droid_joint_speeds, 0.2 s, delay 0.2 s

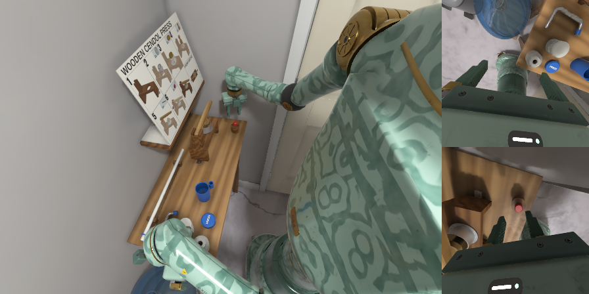R joints 8 30 34 62 53 -104 63, 292 -612 929, 2 0 -100, -95 -30 -2, 42. L joints 21 -5 -28 82 51 -128 75, 407 61 979, 0 0 -100, 0 -100 0, 110. Torso joints 555. Base. Camera 273 158 1620, 8 -62 -78, -100 -7 -5

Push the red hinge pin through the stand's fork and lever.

[0.00, 0.01, 0.00, -0.01, 0.00, 0.01, -0.01, 0.62, 0.00, 0.00, 0.00, 0.00, 0.00, 0.00, 0.00, 0.00, 0.000, 0.000, 0.000, 0.00]
